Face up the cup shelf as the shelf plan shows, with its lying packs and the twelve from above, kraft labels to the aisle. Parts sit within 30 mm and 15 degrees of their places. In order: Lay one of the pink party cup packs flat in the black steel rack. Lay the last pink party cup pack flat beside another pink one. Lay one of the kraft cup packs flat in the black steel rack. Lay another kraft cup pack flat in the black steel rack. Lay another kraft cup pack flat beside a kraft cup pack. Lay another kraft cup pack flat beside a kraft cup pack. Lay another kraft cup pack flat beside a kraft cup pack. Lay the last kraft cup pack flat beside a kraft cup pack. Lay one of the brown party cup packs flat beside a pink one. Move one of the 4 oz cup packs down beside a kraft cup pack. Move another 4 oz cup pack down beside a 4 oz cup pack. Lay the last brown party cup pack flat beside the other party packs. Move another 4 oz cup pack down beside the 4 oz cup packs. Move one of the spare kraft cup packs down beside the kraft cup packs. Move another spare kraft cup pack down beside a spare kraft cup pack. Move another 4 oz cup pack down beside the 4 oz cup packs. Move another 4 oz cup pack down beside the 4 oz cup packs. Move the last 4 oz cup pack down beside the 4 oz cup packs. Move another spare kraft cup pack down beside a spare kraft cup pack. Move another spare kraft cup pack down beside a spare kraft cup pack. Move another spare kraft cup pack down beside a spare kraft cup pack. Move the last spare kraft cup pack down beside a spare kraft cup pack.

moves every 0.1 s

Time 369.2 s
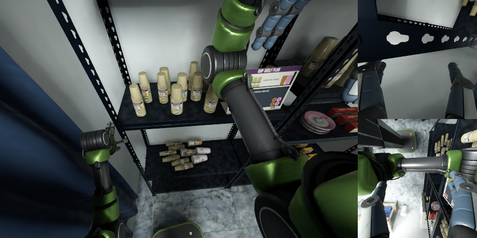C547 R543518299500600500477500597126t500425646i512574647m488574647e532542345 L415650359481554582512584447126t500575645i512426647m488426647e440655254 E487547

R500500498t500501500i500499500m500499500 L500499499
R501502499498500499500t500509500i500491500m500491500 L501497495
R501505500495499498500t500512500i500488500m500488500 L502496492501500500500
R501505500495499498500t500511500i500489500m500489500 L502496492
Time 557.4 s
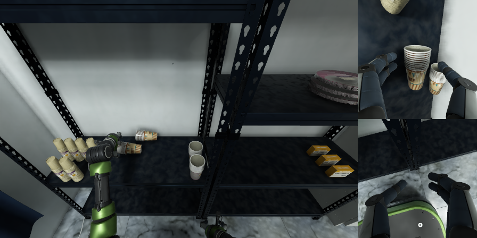C538 R544712301512585552598497482044t500469645i512530646m488531646e559647184 L413655380487585551507450586085t500552646i512450647m488449646e439660265 E500538

hold
hold
L501499499
hold
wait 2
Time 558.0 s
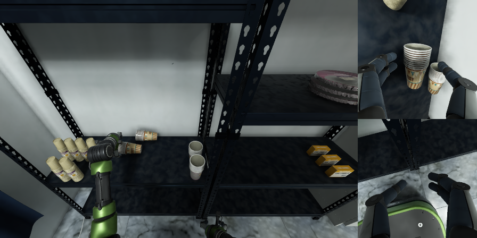C538 R544712301512585552598497482044t500469645i512530646m488531646e559647184 L414655381488586550505450587085t500552646i512450647m488449646e439660266 E500538

L499507504499500500500
L498514508
L497520512
L497521512500500499500
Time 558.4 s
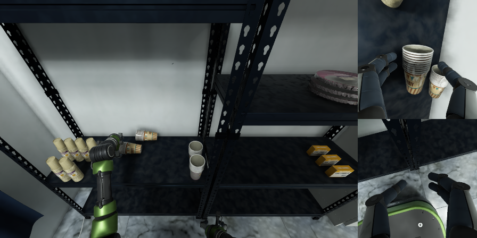C538 R544712301512585552598497482044t500469645i512530646m488531646e559647184 L413660384488586549505451587085t500552646i512450647m488449646e439659266 E500538

L497519511
L497516509
L498513507
L499510505
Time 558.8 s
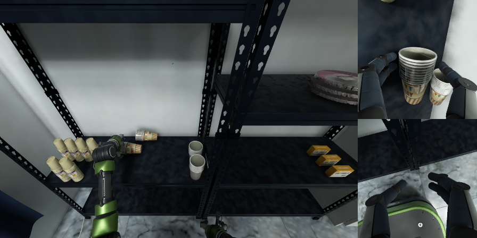C538 R544712301512585552598497482044t500469645i512530646m488531646e559647184 L412666387488586549505451587085t500552646i512450647m488449646e438659267 E500538

L499506503
hold
hold
Lt500496500i500504500m500505500
Lt500495500i500505500
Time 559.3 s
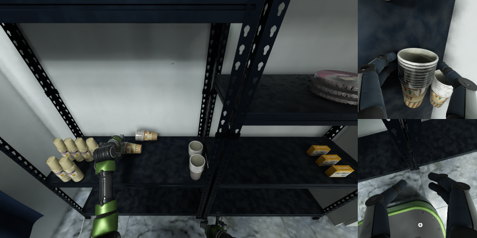C538 R544712301512585552598497482044t500469645i512530646m488531646e559647184 L412667388488586549505451587085t500552646i512450647m488450646e438659267 E500538

Lt500495500m500505500
Lt500495500i500505500m500505500
Lt500495500i500505500m500505500
Lt500499500i500505500m500505500
Lt500497500i500502500m500503500
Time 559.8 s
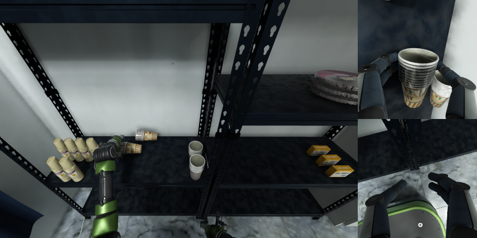C538 R544712301512585552598497482044t500469645i512530646m488531646e559647184 L412667388488586549505451587074t500547645i512456647m488456646e438659267 E500538

Lt500490500i500506500m500507500
Lt500483498i500510499m500511499
Lt500483498i500512499m500512499
Lt500483498i500514499m500514499
Lm500515499
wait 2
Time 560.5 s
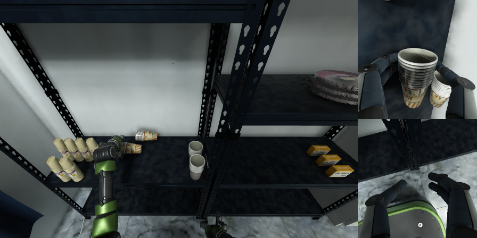C538 R544712301512585552598497482044t500469645i512530646m488531646e559647184 L412667388488586549505451587070t500543645i512457647m488457647e438659267 E500538

L500493499
L500487499
L500480500
L501477500
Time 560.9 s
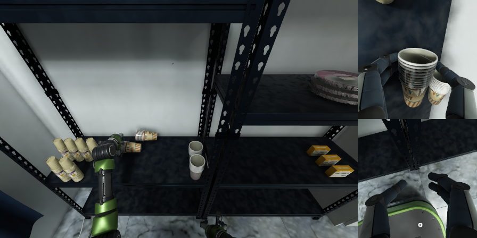C538 R544712301512585552598497482044t500469645i512530646m488531646e559647184 L412663388488586549505451587070t500543645i512457647m488457647e438659268 E500538

L501476500
L501477499
L500483499
L500489499
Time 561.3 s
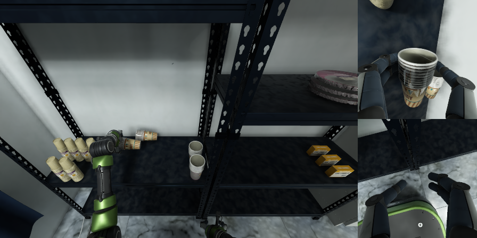C538 R544712301512585552598497482044t500469645i512530646m488531646e559647184 L412656388488586549505451587070t500543645i512457647m488457647e437658271 E500538

hold
hold
hold
B499500500
B490500500
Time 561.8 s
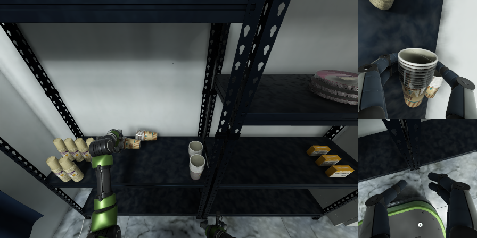C538 R544712301512585552598497482044t500469645i512530646m488531646e559647184 L412656388488586549505451587070t500543645i512457647m488457647e437657271 E500538

B476500501
B463500501
B460499501
B467499500
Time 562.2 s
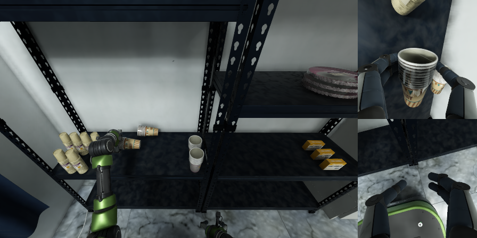C538 R540710302513584552598497481044t500469645i512530646m488531646e554645185 L409654389489586550505451587070t500543645i512457647m488457647e433656274 E500538

B483500500
hold
hold
hold
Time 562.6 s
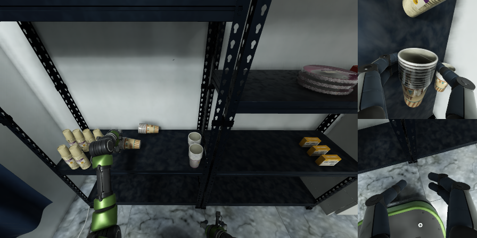C538 R544713305512585552598497482044t500469645i512530646m488531646e559648188 L411657391488586549504451587070t500543645i512457647m488457647e437659275 E500538

hold
hold
hold
hold
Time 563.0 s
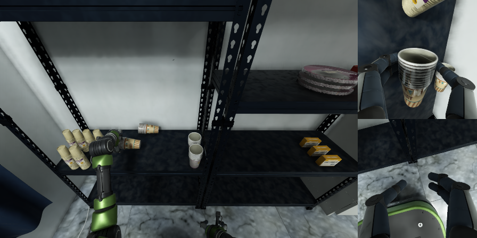C538 R544713304512585552598497482044t500469645i512530646m488531646e559648188 L411657390488586549504451587070t500543645i512457647m488457647e437659275 E500538

L506498500502503503500
L512495500504507507500
L518493500507511510500
L522492501509513513500
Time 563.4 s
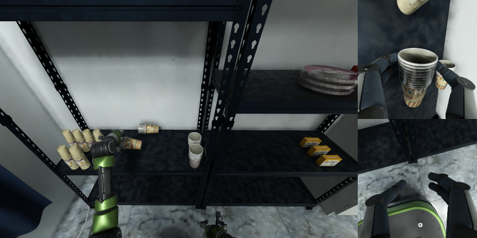C538 R544713304512585552598497482044t500469645i512530646m488531646e559648188 L415656391486584553513448585070t500543645i512457647m488457647e438659273 E500538

L525493501510515514500
L527492501510515514500
L528492501510515514500
L529491501510515514500
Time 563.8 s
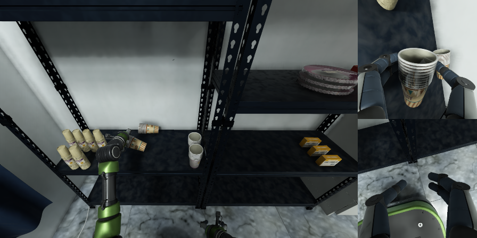C538 R544713304512585552598497482044t500469645i512530646m488531646e559648188 L422653392483576563533444576070t500543645i512457647m488457647e441661267 E500538

L530492501510516515500
L531491501510516515500
L532491501511516514500
L532491501511515514500
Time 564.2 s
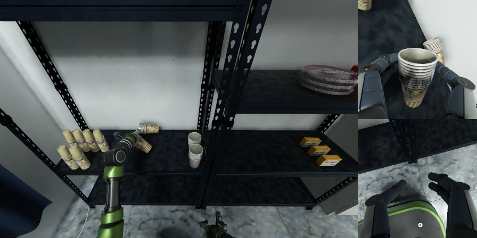C538 R544713304512585552598497482044t500469645i512530646m488531646e559648188 L433650393484563576558444559070t500543645i512457647m488457647e443662263 E500538

L533491501511515513500
L534491501511516513500
L535491501511516513500
L535491501511516513500
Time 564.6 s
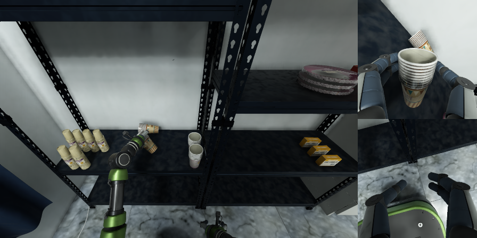C538 R544713304512585552598497482044t500469645i512530646m488531646e559648188 L445647393490551586576448540070t500543645i512457647m488457647e444663260 E500538

L536492501511516513500
L536492501512517513500
L536493500512517512500
L536493500512517512500
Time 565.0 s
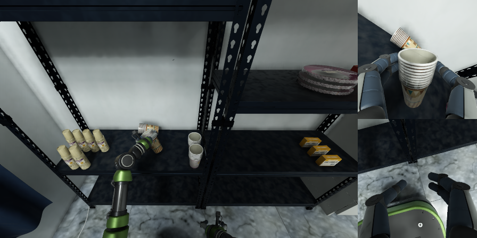C538 R544713304512585552598497482044t500469645i512530646m488531646e559648188 L456645394498540592587456521070t500543645i512457647m488457647e445663260 E500538

L536494500512517511500
L536495501513517511500
L536495501513517510500
L536496501513517510500
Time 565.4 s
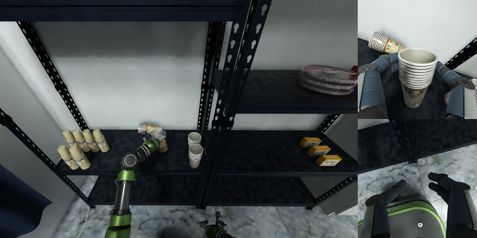C538 R544713304512585552598497482044t500469645i512530646m488531646e559648188 L470643395514525596595468495070t500543645i512457647m488457647e445663261 E500538

L536496500513517509500
L535498500513517509500
L535500500513518509500
L535501500513518509500
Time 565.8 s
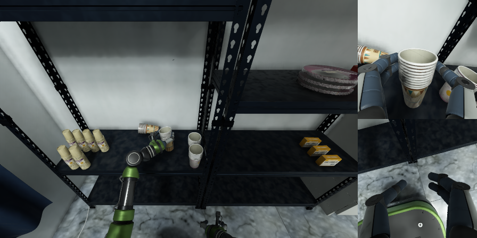C538 R544713304512585552598497482044t500469645i512530646m488531646e559648188 L482642395531514594594481472070t500543645i512457647m488457647e446662265 E500538

L534502500513517508500
L532504499513516507500
L527505499511514506500
L522506499509512505500
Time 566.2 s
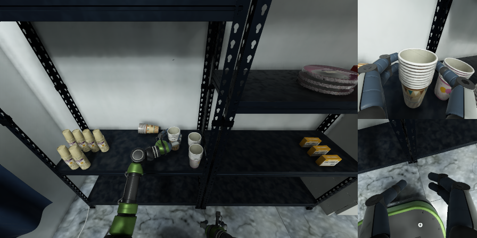C538 R544713304512585552598497482044t500469645i512530646m488531646e559648188 L494643395547503588588495453070t500543645i512457647m488457647e447661270 E500538

L514503499
L508502499503504502500
hold
hold
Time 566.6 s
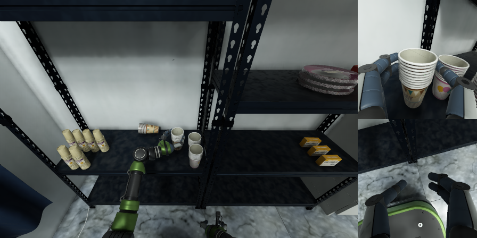C538 R544713304512585552598497482044t500469645i512530646m488531646e559648188 L498644395553500585585500447070t500543645i512457647m488457647e447660272 E500538

hold
hold
hold
L499499500
hold
hold
L499499499
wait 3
L502503496499500500500
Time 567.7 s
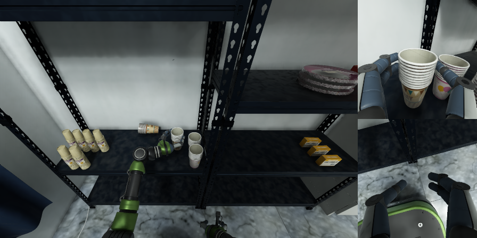C538 R544713304512585552598497482044t500469645i512530646m488531646e559648188 L497645395553501585585500447070t500543645i512457647m488457647e447660272 E500538

L505507492
L507509489499500499500
L507509488
L506508490
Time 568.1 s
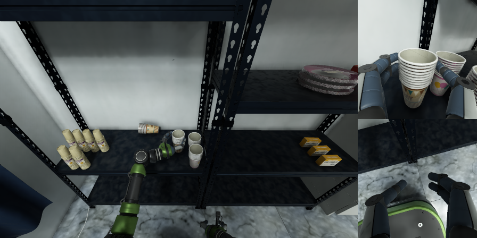C538 R544713304512585552598497482044t500469645i512530646m488531646e559648188 L499647393553501585585499447070t500543645i512457647m488457647e448661269 E500538

L505507492
L503507495
L501506497t500488499i500510499m500511499
Lt500496500i500504500m500504500
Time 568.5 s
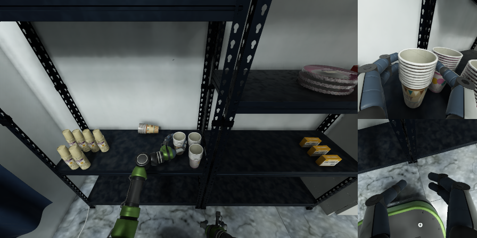C538 R544713304512585552598497482044t500469645i512530646m488531646e559648188 L500650390553501585585499447070t500543645i512457647m488457647e448661267 E500538

L500501499t500501500i500499500m500499500
Lt500502500i500498500m500498500
Lt500503500i500497500m500497500
Lt500503500i500496500m500496500
Lt500503500
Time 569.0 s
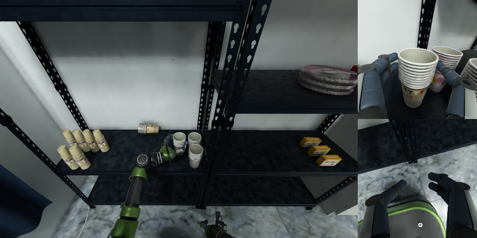C538 R544713304512585552598497482044t500469645i512530646m488531646e559648188 L500650390553501585585499447077t500547645i512453647m488453647e448661267 E500538

Lt500503500i500498500m500498500
Lt500502500
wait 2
L495497492
L490496484
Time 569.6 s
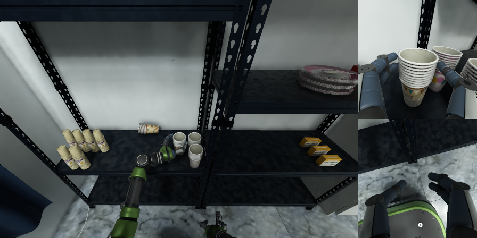C538 R544713304512585552598497482044t500469645i512530646m488531646e559648188 L500650389553501585585499447081t500550645i512452647m488452647e448661267 E500538

L486494477
L483491473t500495500i500504500m500504500
L479480471t500494500i500505500m500505500
L475467471501500500500m500505500
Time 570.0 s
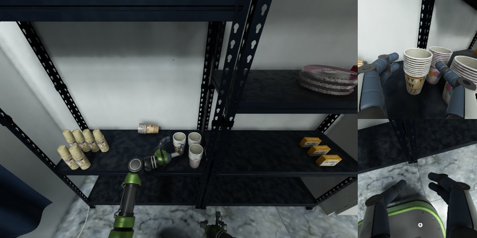C538 R544713304512585552598497482044t500469645i512530646m488531646e559648188 L494646380553501585585499447074t500546645i512455647m488455647e446663259 E500538

L473453474502499500500t500496500i500505500m500505500
L473443479503499500500t500496500i500503500m500503500
L474438483503499500500t500498500
L475436486503498500500t500494500i500504500m500504500
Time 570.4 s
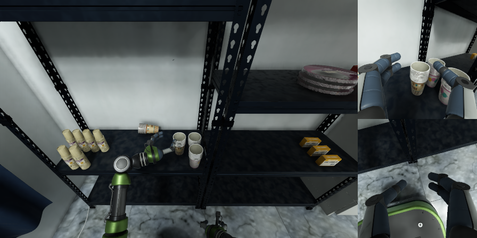C538 R544713304512585552598497482044t500469645i512530646m488531646e559648188 L484627374552499585585500448067t500542645i512458647m488458647e445664256 E500538

L476435488503498500500t500500501i500501500m500501500
L477434488503498500500t500501500
L478433488503498500500
L478434488503497500500
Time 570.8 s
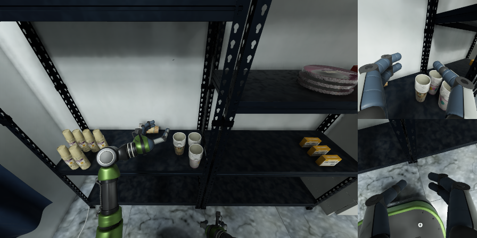C538 R544713304512585552598497482044t500469645i512530646m488531646e559648188 L477605370550497587587502450065t500542645i512459647m488459647e443662264 E500538

L478434488503497500500
L479434488503497500500
L479434487503497500500
L480434486503497501500
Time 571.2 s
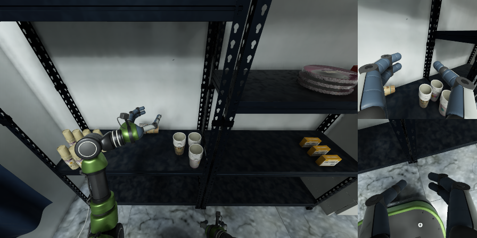C538 R544713304512585552598497482044t500469645i512530646m488531646e559648188 L469583366547494588588504453066t500542645i512459647m488459647e438658276 E500538

L480434485503496501500
L480433485502496501500
L481434484502495500500
L481433483502495500500
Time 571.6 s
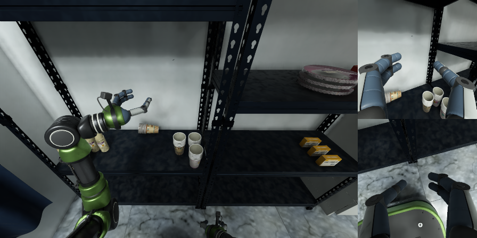C538 R544713304512585552598497482044t500469645i512530646m488531646e559648188 L462561361543493590590506458066t500542645i512459647m488459647e431648293 E500538

L482434482502495500500
L483434481502495501500
L484434479502494501500
L485434477502494500500
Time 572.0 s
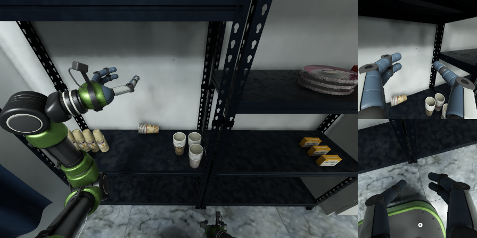C538 R544713304512585552598497482044t500469645i512530646m488531646e559648188 L456539355537492593593507464066t500542645i512459647m488459647e420631309 E500538

L486435475501493500500
L487435474501492500500
L487435475501492500500
L488434477501491499500
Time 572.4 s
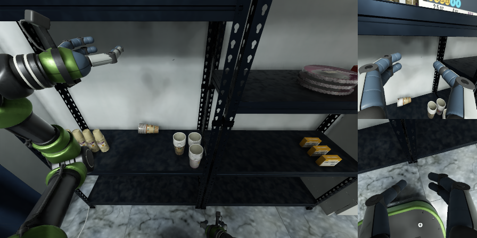C538 R544713304512585552598497482044t500469645i512530646m488531646e559648188 L451517347529491595596507472066t500542645i512459647m488459647e409606321 E500538

L488432483500491499500
L488431489499490499500
L487431498498490499500
L487432506498490498500
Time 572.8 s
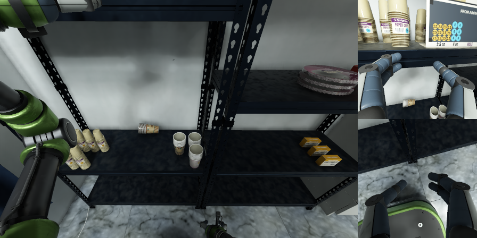C538 R544713304512585552598497482044t500469645i512530646m488531646e559648188 L447494345518493598598506483066t500542645i512459647m488459647e403578325 E500538

L486434514497491498500
L486435521497491497500
L486438525497491497500
L487442526497491497500
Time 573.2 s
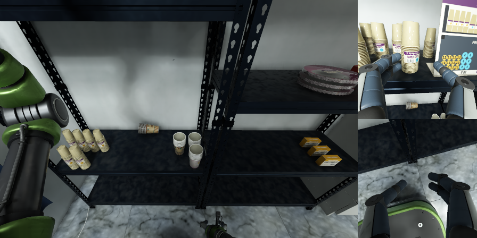C538 R544713304512585552598497482044t500469645i512530646m488531646e559648188 L441473352507497600600502493066t500542645i512459647m488459647e406556325 E500538

L489451524497492498500
L491461519497493498500
L494475512
L497486506
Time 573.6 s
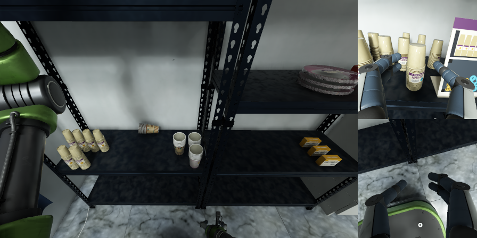C538 R544713304512585552598497482044t500469645i512530646m488531646e559648188 L438460358500500600600500500066t500542645i512459647m488459647e411543324 E500538

hold
hold
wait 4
L501500498
L502500497
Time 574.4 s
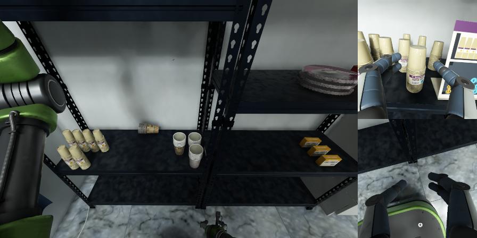C538 R544713304512585552598497482044t500469645i512530646m488531646e559648188 L438460359500500600600500500066t500542645i512459647m488459647e412542324 E500538

hold
L501499498
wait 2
L501499507
L501499516500499500500
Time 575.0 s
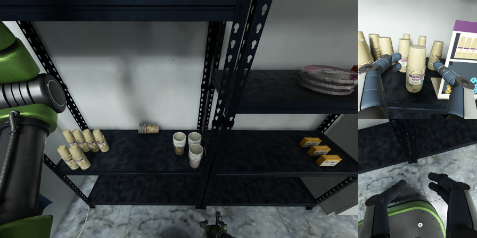C538 R544713304512585552598497482044t500469645i512530646m488531646e559648188 L438460359500500600600500500066t500542645i512459647m488459647e412542324 E500538

L501499523
L501499524
L501499522
L501500519t500496500i500504500m500504500
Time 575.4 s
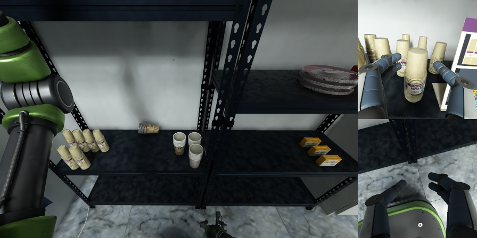C538 R544713304512585552598497482044t500469645i512530646m488531646e559648187 L438460367499500600600500501066t500542645i512459647m488459647e416544326 E500538

L500500515t500495500i500505500m500505500
L500500511t500495500
L500499506t500496500m500503500
Lt500498500
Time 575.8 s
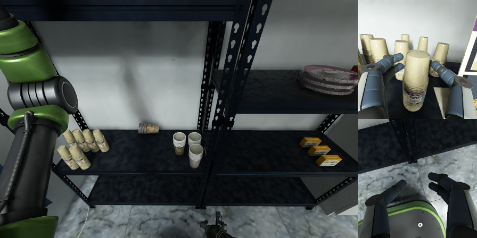C538 R544713304512585552598497482044t500469645i512530646m488531646e559648187 L438460372499500600600500501056t500537645i512464647m488464647e417545327 E500538

hold
L501499499t500496500i500504500m500504500
Lt500495500i500505500m500505500
Lt500495500i500505500m500505500
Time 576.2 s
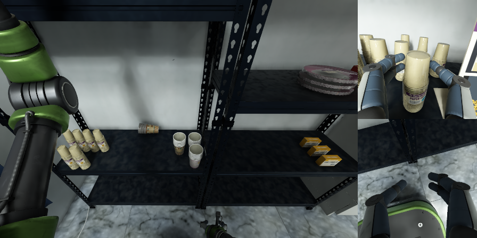C538 R544713304512585552598497482044t500469645i512530646m488531646e559648188 L438460372499500600600500501049t500533645i512467647m488467647e417545327 E500538

Lt500495500i500505500m500505500
Lt500501500i500505500m500500499
Lt500501500i500505500
Lt500494499i500504499m500505499
Lt500486497i500507498m500509499
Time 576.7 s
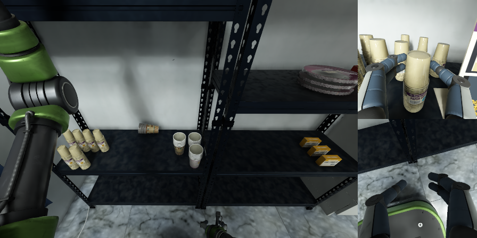C538 R544713304512585552598497482044t500469645i512530646m488531646e559648188 L438460372499500600600500501047t500533646i512471647m488468646e417545327 E500538

Lt500481495i500510497m500512498
Lt500483496i500511497m500512498
Li500512497m500513497
Lm500514497
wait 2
